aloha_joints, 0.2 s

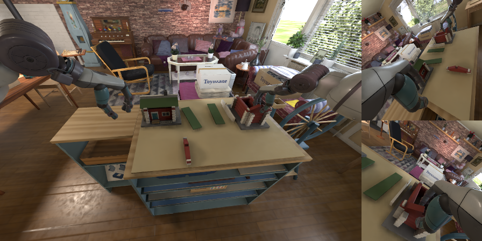R joints 100 79 -76 103 69 -54 30, 732 -511 1002, 3 0 -100, 100 0 3, 30, tips 21 32 153, 30 82 155, 6 83 155. L joints 114 66 -73 127 84 -68 23, 601 176 1133, 0 0 -100, -76 65 0, 31, tips 21 -32 153, 30 -83 155, 6 -83 155. Torso joints 452. Base. Head -6 42. Camera 213 -9 1415, 74 -8 -67, -11 -99 0
[1.987, 1.144, -1.279, 2.225, 1.470, -1.187, 0.410, 0.26, 0.021, -0.032, 0.153, 0.030, -0.083, 0.155, 0.006, -0.083, 0.155, 1.742, 1.384, -1.319, 1.799, 1.198, -0.943, 0.516, 0.25, 0.021, 0.032, 0.153, 0.030, 0.082, 0.155, 0.006, 0.083, 0.155, 0.452, 0.000, 0.000, 0.000, -0.106, 0.735]

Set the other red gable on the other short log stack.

[1.987, 1.144, -1.279, 2.225, 1.470, -1.186, 0.410, 0.26, 0.021, -0.032, 0.153, 0.030, -0.083, 0.155, 0.006, -0.083, 0.155, 1.744, 1.384, -1.318, 1.800, 1.200, -0.946, 0.515, 0.26, 0.021, 0.032, 0.153, 0.030, 0.084, 0.155, 0.006, 0.083, 0.155, 0.452, 0.000, 0.000, 0.000, -0.106, 0.735]
